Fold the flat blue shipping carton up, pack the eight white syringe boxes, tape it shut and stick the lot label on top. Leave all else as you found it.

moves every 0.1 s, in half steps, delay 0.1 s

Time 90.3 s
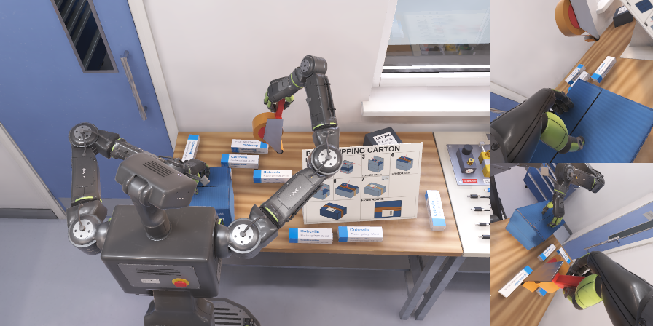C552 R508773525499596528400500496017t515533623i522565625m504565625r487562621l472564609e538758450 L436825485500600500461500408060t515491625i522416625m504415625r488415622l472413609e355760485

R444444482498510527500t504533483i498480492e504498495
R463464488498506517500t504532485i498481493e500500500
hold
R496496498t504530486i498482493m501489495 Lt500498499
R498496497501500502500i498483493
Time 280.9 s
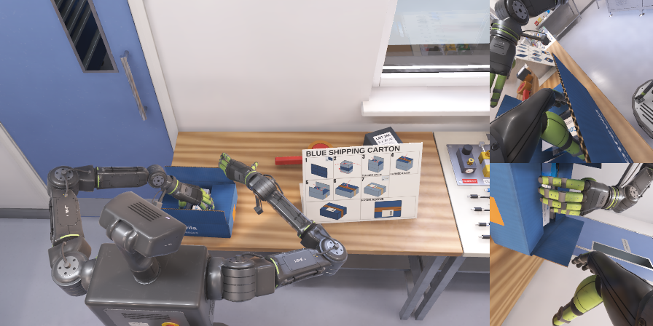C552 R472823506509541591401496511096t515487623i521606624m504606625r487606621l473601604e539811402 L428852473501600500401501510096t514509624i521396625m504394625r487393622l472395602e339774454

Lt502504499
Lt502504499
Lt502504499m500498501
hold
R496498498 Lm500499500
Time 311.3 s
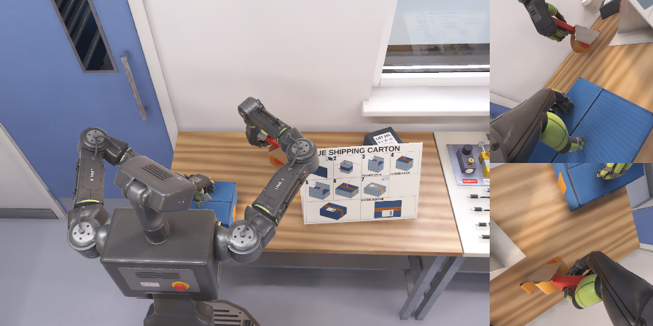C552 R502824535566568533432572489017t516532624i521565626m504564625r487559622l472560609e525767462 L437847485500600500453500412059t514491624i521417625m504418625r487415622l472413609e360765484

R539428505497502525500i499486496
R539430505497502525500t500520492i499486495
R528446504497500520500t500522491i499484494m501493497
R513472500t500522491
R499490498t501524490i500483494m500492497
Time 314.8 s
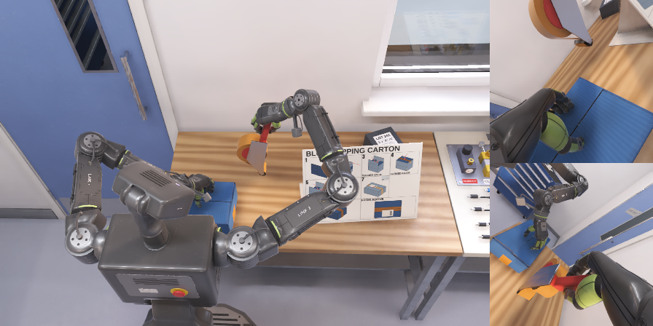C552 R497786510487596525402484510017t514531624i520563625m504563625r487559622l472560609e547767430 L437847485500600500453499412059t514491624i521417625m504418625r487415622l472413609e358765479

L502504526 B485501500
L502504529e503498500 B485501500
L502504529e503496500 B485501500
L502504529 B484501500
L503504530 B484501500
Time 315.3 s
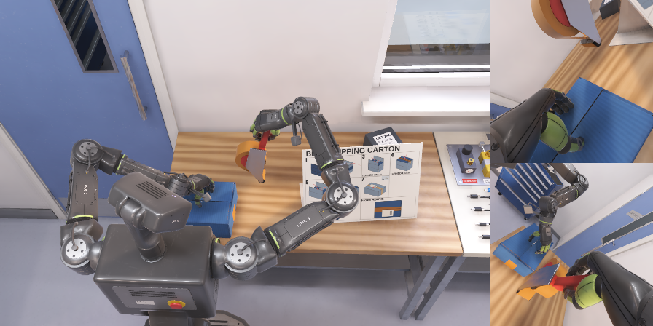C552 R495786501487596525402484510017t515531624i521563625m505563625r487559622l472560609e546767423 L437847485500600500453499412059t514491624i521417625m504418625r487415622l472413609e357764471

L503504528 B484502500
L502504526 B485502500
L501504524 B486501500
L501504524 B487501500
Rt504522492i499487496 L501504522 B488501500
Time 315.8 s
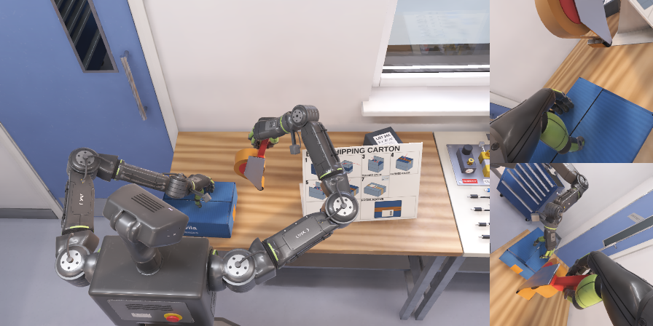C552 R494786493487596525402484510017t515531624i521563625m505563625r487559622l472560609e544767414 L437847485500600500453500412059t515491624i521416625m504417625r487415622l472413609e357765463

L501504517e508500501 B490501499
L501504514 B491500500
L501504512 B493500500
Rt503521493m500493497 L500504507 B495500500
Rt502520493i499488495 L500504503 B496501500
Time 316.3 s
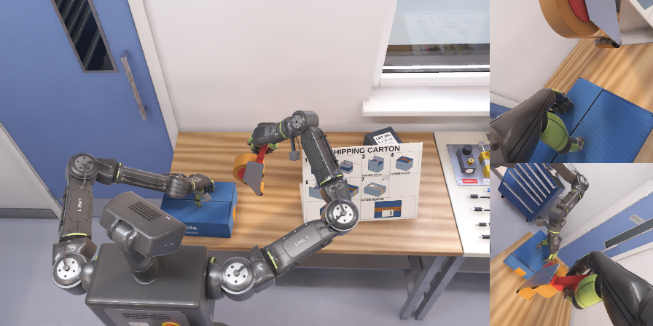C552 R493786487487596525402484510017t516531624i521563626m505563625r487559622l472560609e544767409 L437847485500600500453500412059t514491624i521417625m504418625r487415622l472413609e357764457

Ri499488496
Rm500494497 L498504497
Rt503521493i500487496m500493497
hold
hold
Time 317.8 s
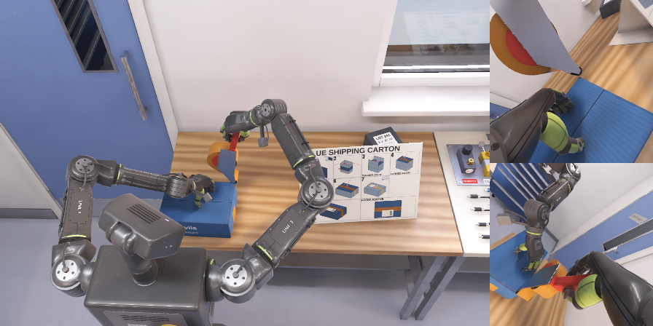C552 R468787505485596525402482510017t516531624i521563626m504563625r487559622l472560609e528765428 L437848485500600500453499412060t514493624i521417625m504419625r487415622l472413609e357765457

R401496518501500504500e447492540
R396496512t502523491i499486495e445488537
R393494508t503524491e441488535
R396496509e437492533
R394494510e430494533
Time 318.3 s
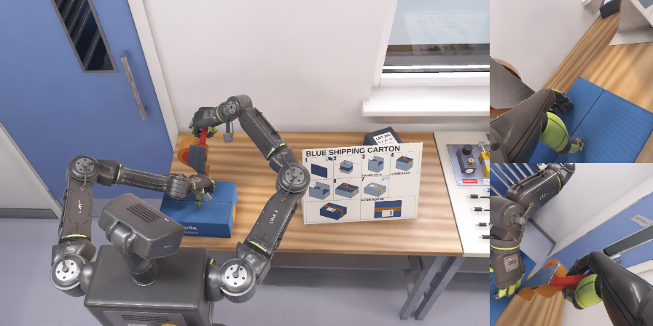C552 R441787510484595525402481510017t516531624i521563625m504563625r487559622l472560609e513763438 L437848485500600500453500412060t514492624i521417625m504418625r487415622l472413609e357765457

R396496509e426494531
R396496509502500503500e425490524
R399496506
R404494493
R412496477502500499500t502523492
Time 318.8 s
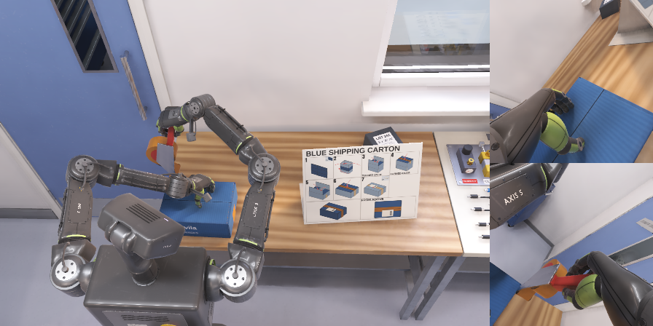C552 R412787513483595525403480510017t516531624i521563625m504563625r487559622l472560609e492760446 L437848485500600500453500412060t514492624i521417625m504418625r487415622l472413609e357765457

R419498463500500497500
R425496451500500497500
R430496448500500497500e466474498
R433498448499500496500
R443510455499500496500
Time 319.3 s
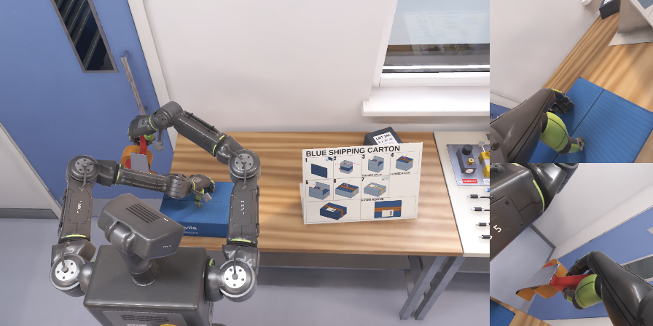C552 R390787503486596525402483510017t515531624i521563625m504563625r487559622l472560609e480756447 L437848485500600499452500412060t514492624i521417625m504418625r487415622l472413609e357765457

R458526464500500497500
R476544475500500497500t502522492i499487495
R492556483499500496500
R508550491500500493500
R518532494500500493500e504502502
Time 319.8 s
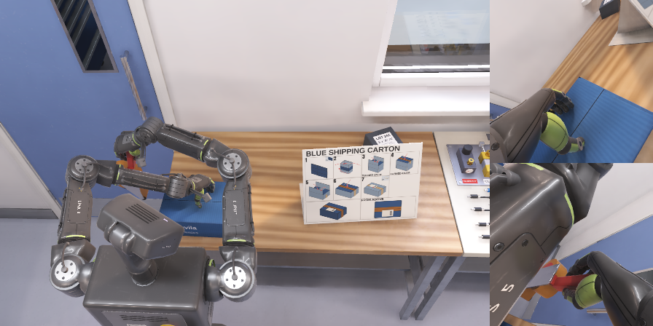C552 R380797495492597525401489510017t515531624i521563625m504563625r487559622l472560609e474756447 L437848485500600499452500412060t514492624i521416625m504418625r487415622l472413609e358765457

R532514499499500488500
R540502500499500486500
R544496502498500484500t502523491i500486495
R544496502498500484500
R544496504498500484500
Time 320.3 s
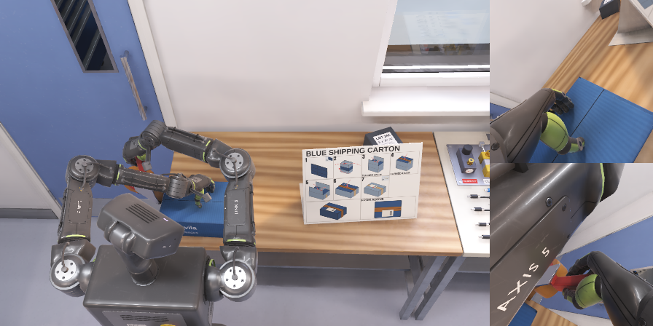C552 R388803495504597523401501510017t515531624i521563625m504563625r487559622l472560609e476755447 L437848485500600499452500412060t514492624i521417625m504418625r487415622l472413609e358765457

R542498503498500484500
R528498501499500488500t501524491i499483494m500492497
Rt500525490i499480493m501491496
Rt500526489i499478492m501490496
hold
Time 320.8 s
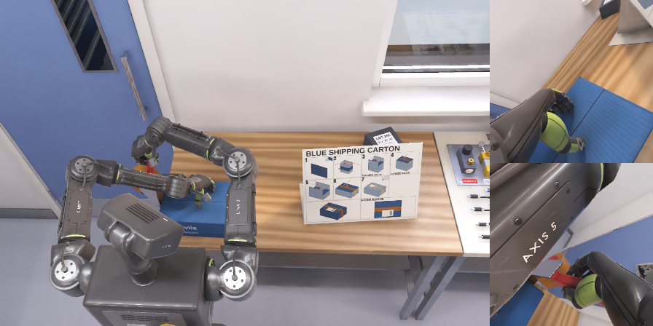C552 R396802496512597523401510510017t518533624i522566626m504564625r487559622l472560609e479753446 L437848485500600499452500412060t515492624i521416625m504418625r487415622l472413609e357765457

R508498497t499526489
R513498490
R518496484
R521496481e508482494
R521496481
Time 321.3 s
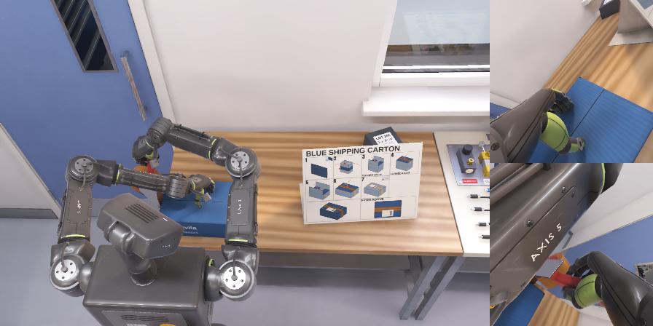C552 R397802494511597523401509510018t518533624i522566626m504564625r487559622l472560609e481753446 L437848485500600499452500412060t515492624i521416625m505418625r487415622l472413609e358765457

R516498488
Rt498525489m500488495
hold
hold
R515490496497500492500
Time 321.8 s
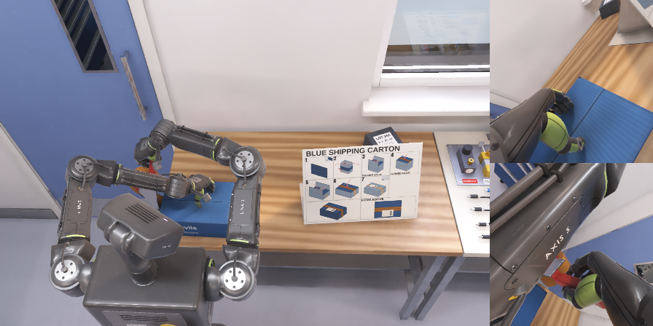C552 R398802493510597524401508510018t518533623i522567626m503564625r487559622l472560609e484751445 L437848485500600499452500412060t515492624i521416625m505418625r487415622l472413609e358765457

R519480495498500494500
R520474497499500496500t497526489i498478493
R518476497499500498500
R502482493500500507500i498476492
R483488488501500517500
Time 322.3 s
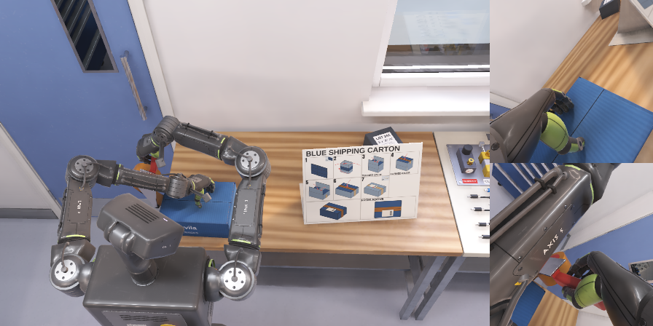C552 R401797492506597524401503511018t517533624i521567626m503564625r487559622l472560609e488750444 L437848485500600499452500412060t515492624i521416625m504418625r487415622l472413609e358765457

R475490487501500522500t497526489
R475486487503500523500t499525490i500480493m501490495
R489476486501500522500t500522491i500482493
R506468485501500517500t503520493i500484494m501489495
R516464485501500512500t505520493i500486495e530494490
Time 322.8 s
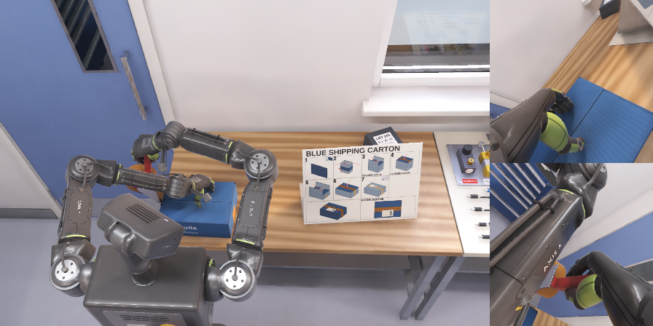C552 R396793489487596525402483511017t510532623i520563625m503565625r487559622l472560609e493754444 L437848485500600499452500412060t514492624i521417625m504418625r487415622l472413609e358765457

R520468487503500510500t506522493i500485495m501488495e527490489
R527480492500500507500t506523492
R536494498
R540500500
R537500499
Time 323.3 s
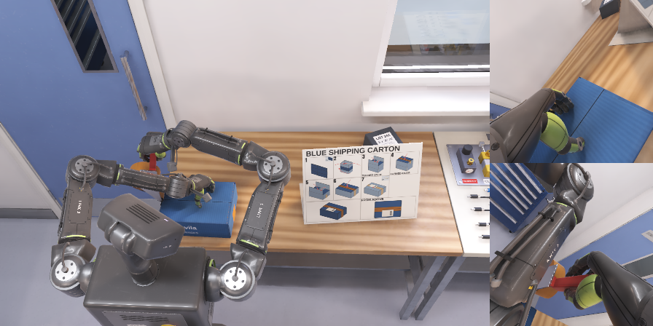C552 R403789488481595526403478511017t512532624i522562625m504565625r487559622l472560609e502753441 L437848485500600499453499412060t514492624i521417625m504418625r487415622l472413609e357765457

R523500497t506522492i499486495
R509498498
hold
hold
Rt505521493m500490496e498512504
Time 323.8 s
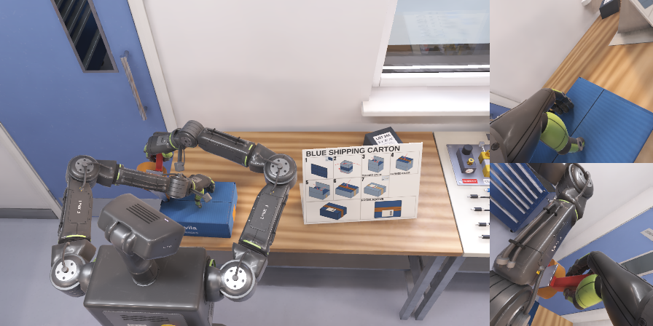C552 R407789488481595526403478510017t513531624i522562625m504564625r487559622l472560609e506755440 L437848485500600500453500412060t514492624i521417625m504418625r487415622l472413609e357765457

Re500538510
Re498558514
Rt505521493i499487495e495566514
Rt505520493e490568513
R499496498501498502500e486564511
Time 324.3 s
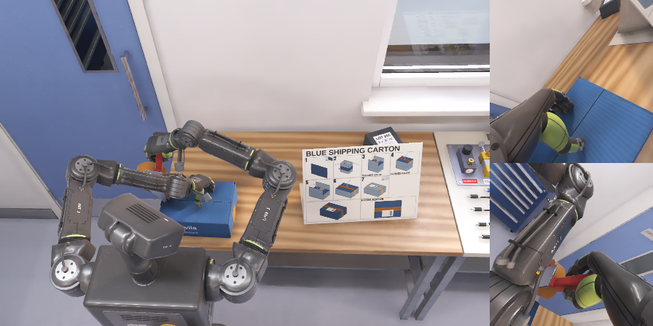C552 R407789488481595526403478511017t514531624i522562625m504564625r487559622l472560609e505766442 L437848485500600500453500412060t514492624i521417625m504418625r487415622l472413609e357765457

R498496497m500491496e477564510 Le503510500
Re472568509
Rt504522493i499486495e468566507
Re464558505
Re460558503
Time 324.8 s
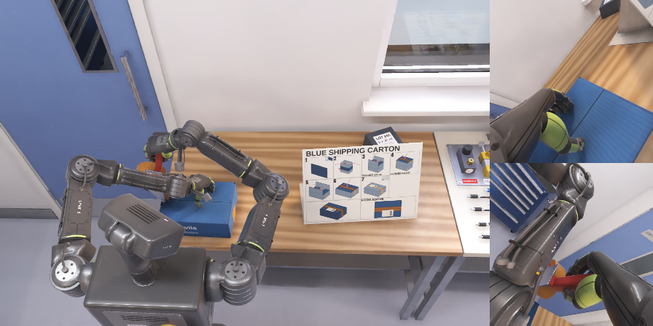C552 R407789488481595526403478510017t515531624i522563625m503563625r487559622l472560609e499783445 L437848485500600500453500412060t514492624i521417625m504418625r487415622l472413609e358765457

Re468542501
Rt504520493
hold
hold
R498502491498500501500
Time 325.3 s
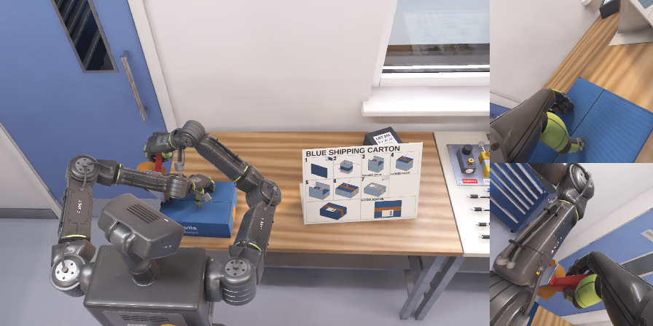C552 R407789488481595526403478510017t515531624i522563625m503563625r487559622l472560609e493792445 L437848485500600500453500412060t514492624i521417625m504418625r487415622l472413609e358765457

R496508488
R498512491498500501500
R500512497
R502510503498500491500
R505510506495500481500
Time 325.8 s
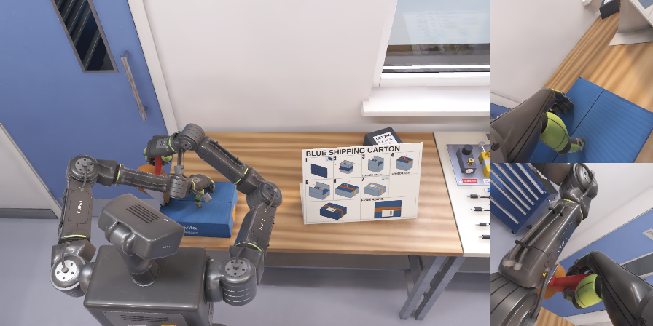C552 R406792486481595525403478510017t515531624i522563625m503563625r487559622l472560609e494793445 L437848485500600500453500412060t514492624i521417625m504418625r487415622l472413609e358765457

R513510508498500484500
R525512506498500491500t503522492
R534512505498500494500t502524491i498485494
R536510505t502526490i498484494
R537510502t502526490i499483494m501492497
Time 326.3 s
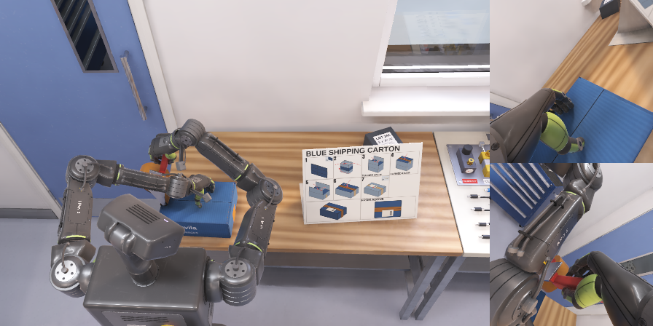C552 R412792488490596524401487510017t517531624i521563625m503562624r487559622l472560609e494790445 L437848485500600500453500412060t514492624i521416625m504418625r487415622l472413609e358765457

R537510499t502528488i500481493
R536508498498500494500
R535508496t501528489
R522510496
Rt500527490i498482494
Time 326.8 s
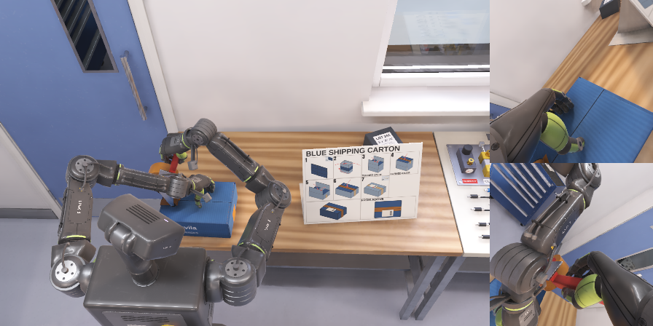C552 R420792488490596524401487510017t517531624i522563625m504562624r487559622l472560609e500791443 L437848485500600500453500412060t514492624i521417625m504418625r487415622l472413609e358765457

Rt500526490i498483494
R503508500t500524491i499484495m501493497
Rt500523491 L498510497
Rt499523492i500484495 L498492494
R504508499 L499472488500504500500
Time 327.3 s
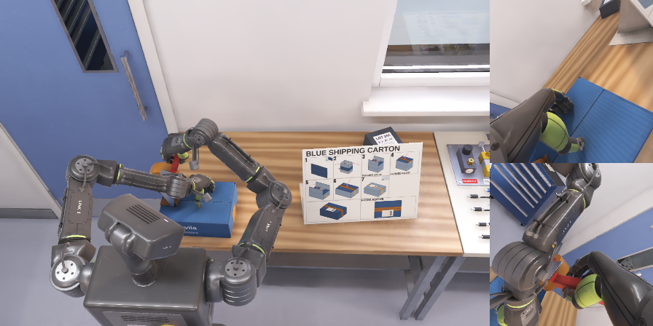C552 R421793488490597524401487510017t517531624i521563625m504562624r487559622l472560609e501791443 L437848485500600499453499412059t514491624i521416625m504417625r487415622l472413609e358765457

R516508498 L503458470502514499500t501500500
R532506496 L504456449502522499500t500501500
R539504495 L504460436500528500500
R542504496 L503464435500530500500e483466491
R548504496 L484468439500530500500
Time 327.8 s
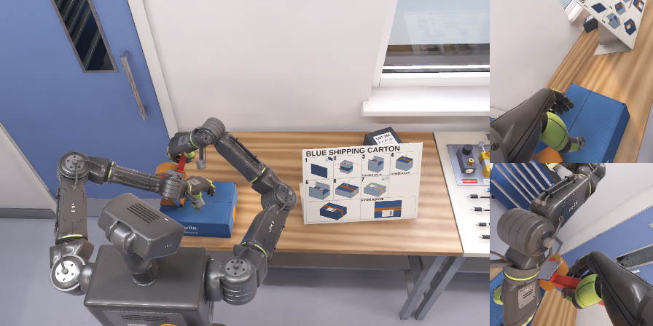C552 R427792488490597524401487510017t516530624i521563625m504562624r487559622l472560609e505792441 L438838474500600500438500422060t515491624i521416625m504416626r487415622l472413609e353759455

R553504497t499523491i499486495m500494498 L463474445500532500500
R558504494 L442480454500530500500
R566502490t495521492i500484495m500496498 L425480461500528500500
R570498487t492521492i501480494m500495498 L418480465498526501500e413474458
R571500484t494522491i501479493 L425482464497526500500e425470454
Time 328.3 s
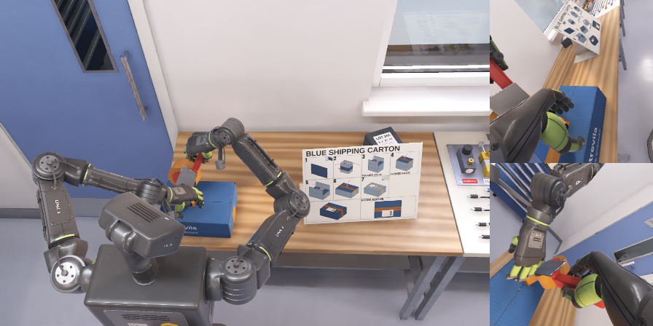C552 R442793487490596525401487511017t520533624i520567626m504561624r487559622l472560609e514793436 L426832460500600501417500444060t515491624i521416625m504416626r488415622l476412608e339751449

R573498487t490521491i501478493 L451490479499514498500
R568500491t495522491i499480492 L486496491499504498500
R568500494t502522492i498484494m501492496r501493497
R565498493t507523492i499488496r502490496l500498499 L501500502
R558498491t508525491i499487495r502492497
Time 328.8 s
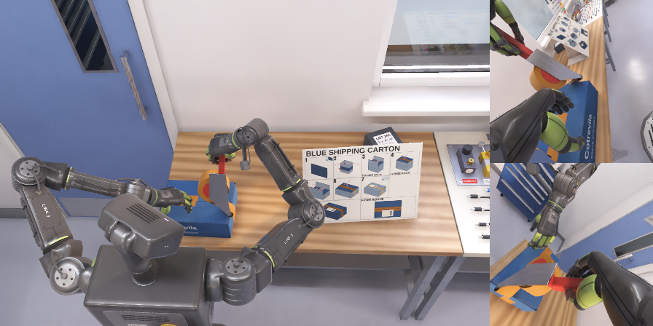C552 R461793485492597524401489510017t510531624i521561625m504563624r487561622l472560609e524794428 L418830457501600500412501452060t515491624i521416625m504416626r488415622l473413609e328748443

R548498491t506528490i499485495m500492497
R540498493t503529489i499483494r500496499
R532498496t502530488i499481493m500492497
R519498495t501528489i499481493
Rt503525490i499484494
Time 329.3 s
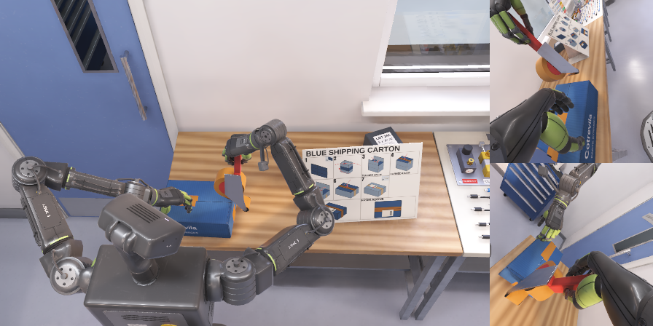C552 R473794484492597524401490511016t512531624i521562625m504562625r487557621l473559608e531794423 L418830457501600500413500452060t515491624i521416625m504416626r488415622l473413609e328748443

Rt504522492i499486495m501492496
R496494498t504519494i499487496m501493497r500498499
Rt504518495i500488496
Rt503516495i500488496m500494497r500499500
Rt503515495i499489496l500501501 L499498496
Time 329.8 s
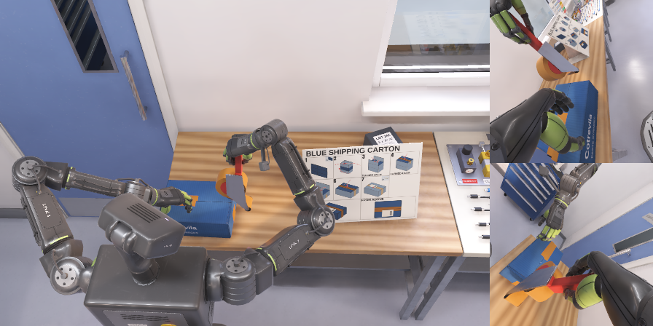C552 R473794484492597524401490510017t513530624i522562626m505563625r487556621l473559608e531794422 L418830457501600500413500452060t515491624i521416625m504416626r488415622l473413609e328748443

Rt503514496i499490497m500494498 L497498492
Rt503516495i499489496
Rt504520493i499487495m500493497l500499500 L499498496
hold
Rt504520494i499488496
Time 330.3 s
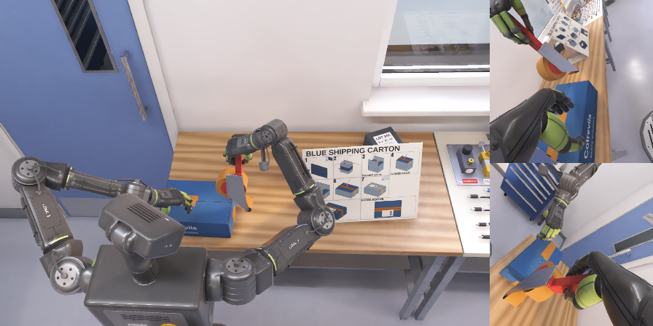C552 R473794484492597524401490510017t514530624i521562625m504562625r487556621l473559609e531794422 L418830456501600500413500451060t515491624i521416625m504416626r488415622l473413609e328748443

R496494495t504521493i499487495 L498498497
R491486492
R483476488
R476472485
R470476487500500503500
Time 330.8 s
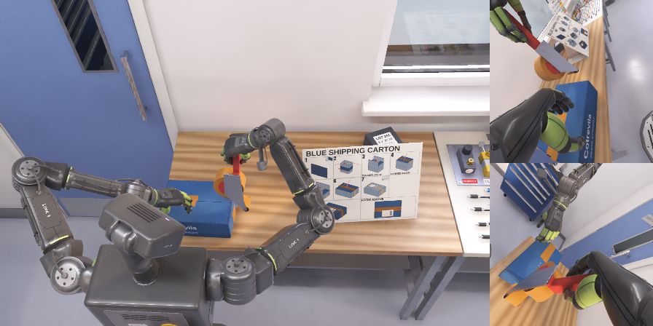C552 R471791482492597524401490510017t514530624i520562625m504562625r487556621l473559609e530793423 L418830456500600500413500452060t515491624i521416625m504416626r488415622l473413609e328748443

R461482492
R453488498501500504500 L499498498
R446492501500500507500
R441496502500500507500
R440496500500500507500
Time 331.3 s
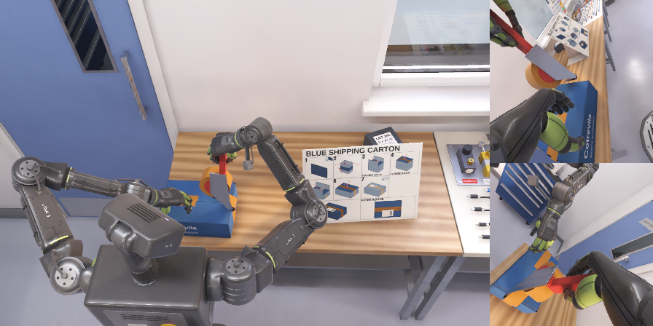C552 R459788482489597524402486510017t514530624i520562625m504562625r487556621l473559609e526793427 L418830456500600500413500451060t515491624i521416625m504416626r488415622l473413609e328748443

R440496500502500509500
R441496502502500509500
R441496502500500507500
R441496502500500507500
R446496501500500507500e475500517
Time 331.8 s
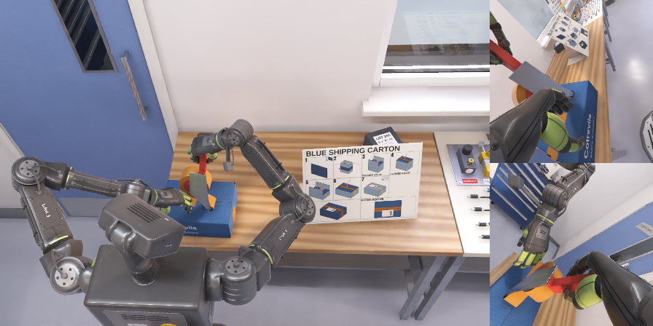C552 R442789483483596524403480510017t514530624i520562625m504562625r487556621l473559609e518794433 L418830456501600500413500452060t515491624i521416625m504416626r488415622l473413609e328748443

R467496500t505521493
R490494497502500503500
hold
hold
R500496497
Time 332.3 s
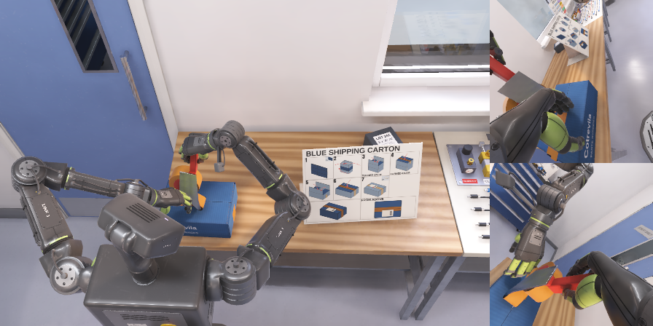C552 R437789484481595525403478510017t515530624i520562625m504562625r487556621l473559609e515794435 L417830456501600500413500452060t515491624i521416625m504416626r488415622l473413609e328748443

hold
R498496494505502504500
R497498490513504508500
R499500486517504509500
R500504487513504508500
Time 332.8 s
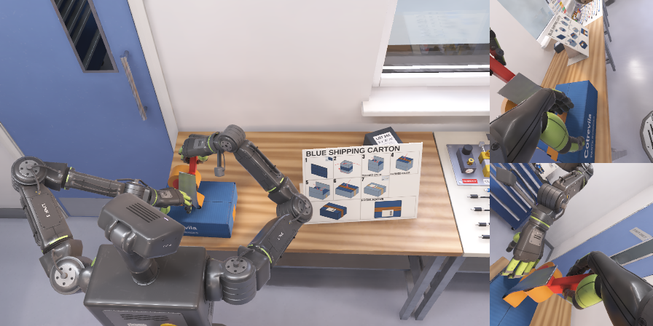C552 R436789483478593531404474510017t515530624i520562625m504562625r487556621l473559609e516796434 L417830456501600500413500452060t515491624i521416625m504416626r488415622l473413609e328748443

R500508493508502507500
R499512496
R498510497501500494500
R498510497497500480500
R503510498495500474500t505521493i500485495m500492497
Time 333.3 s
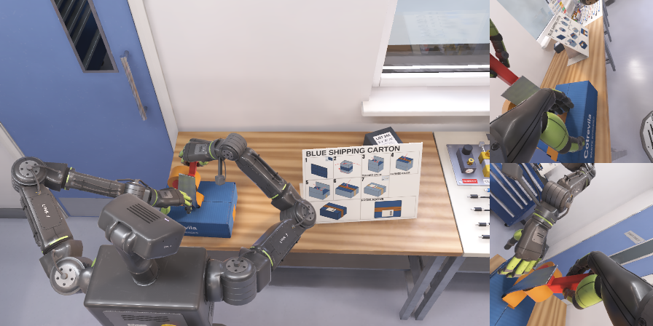C552 R436791482479591537404473510017t515532624i520563625m504563625r487556621l473559609e518800431 L418830456501600500413500452060t515491624i521416625m504416626r488415622l473413609e328748443

R515512496496500475500t504522492i500483494m500491496
R526514495497500482500i500481494
R535516493497500490500t503522492
R540516493495500494500
R542516493t503522492i499483494
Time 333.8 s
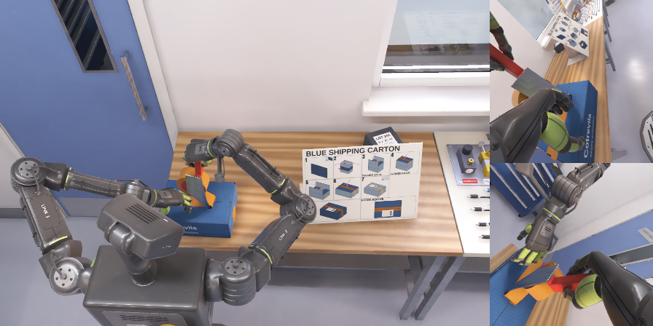C552 R441791481491593536401487510016t516532624i521564626m504563625r487556621l473559609e519794433 L417830456501600500413501452060t515491624i521416625m504416626r488415622l473413609e328748443

R542516493t503521493m500492497
R541516494t503520494i500484495
R541516494t504519494
R541516494t504519494i500485495m501493497
R541514494t505518494i499488496
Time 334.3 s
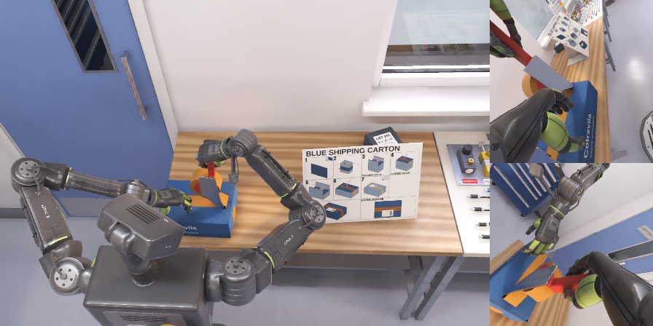C552 R452791480492593536401488510017t514531624i522562626m503563625r487557621l473559609e525795428 L417830456501600500413501452060t515491624i521416625m504416626r488415622l473413609e328748443

R541514494t505517494i499489496
R541514494t505516495
R539508495t505518494
R540496493500500500500t504520493i499487495
R537494489t503521493
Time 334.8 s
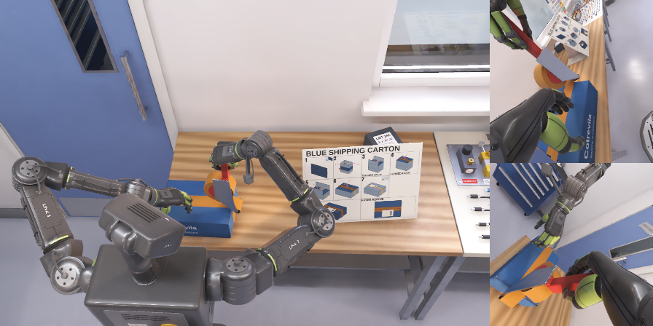C552 R463794479493594534401489510017t516531624i522563626m504563625r487556621l473559609e531796421 L418830456500600500413500451060t515491624i521416625m504416626r488415622l473413609e328748443

R527494492t503521493i498486495r501499500
R511494494t503522492i498485495m500492497
hold
hold
hold
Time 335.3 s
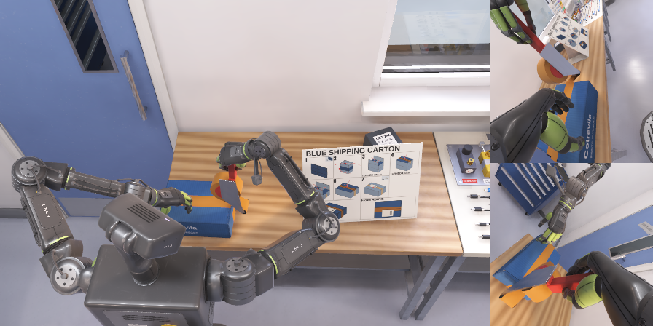C552 R468793478493594534401489510017t516531624i521563626m504562625r488556622l473559609e534795418 L418830456501600500413500451060t515491624i521416625m504416626r488415622l473413609e328748443

R519502495503500510500t502520493i499485495 L490510530
R542508493504500522500 L484520565e496518505
R555512493503502528500t502519494i499486495m500493497 L481524577e496530508
R555510493505502529500t502518494 L483526576e493542510
R552510493506502528500i499487495 L483530571e500542513
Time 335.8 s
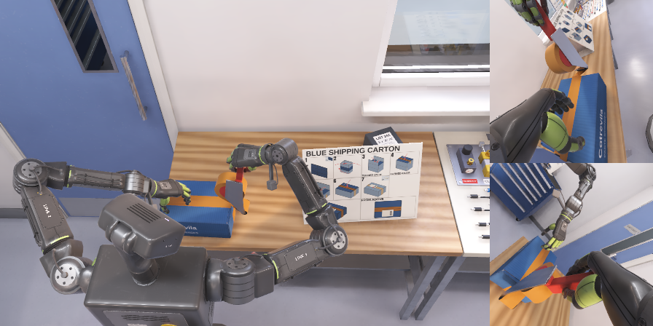C552 R477796478479591537404473510017t516531624i521563626m504562625r488556622l473559609e539800409 L415835470500600500413500452060t515491624i521416625m504416626r488415622l473413609e327751444

R548510491505500526500t502517495r500500499 L489532561
R548512491505500526500i499488496m500494497 L494538552
R550510492505502526500t502518494 L500540543
R551512494503502528500 L501532524
R550512492503500528500e499522468 L500522507
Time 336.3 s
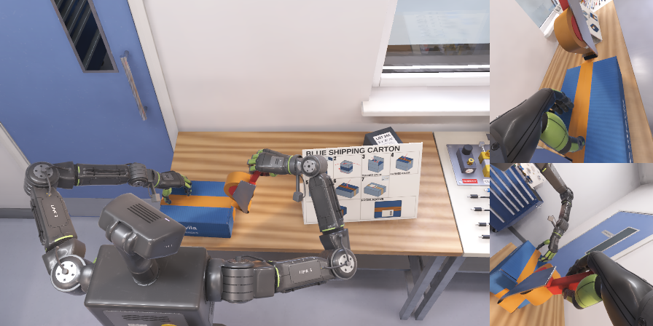C552 R490799476458581541414450510017t515531624i521563626m504562625r488556621l473559609e543806393 L413845485500600500413500451060t515491624i521416625m504416626r488415622l473413609e330760448

R547512492505500526500t503520493i499487495m501493497r500499500e495524474 L497518500
R547512492505502526500t503521493i499486495e491528482 L498516497
R541520494503500528500t503522493r500498499e486532488 L498512497
R534530495503500528500t503523492m500492497r500497499 Lt500499500m500499500
R523538497503500528500r500498499
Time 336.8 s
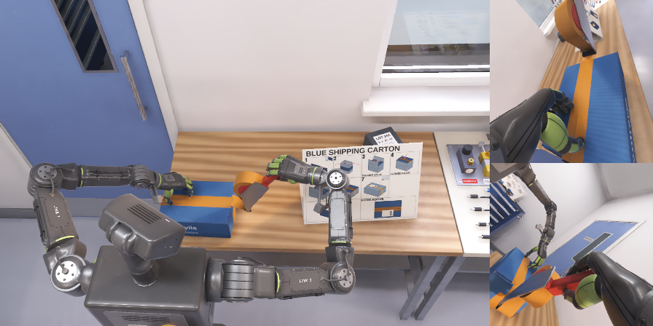C552 R503804475439566545429430508017t515531624i521562625m504563625r487556621l472559609e542813386 L414848486500600500413501451060t515492624i521416625m504417625r488415622l473413609e331763449

R516542498502500526500t504522493 Lm500498500
R506526498502500516500 Lt501498500
Rt503521494i500487496m500493497 Lt501497501m500497501
Rt503520494i500488496
Rt503519494i500489496m500494497r501500500 Li500499501
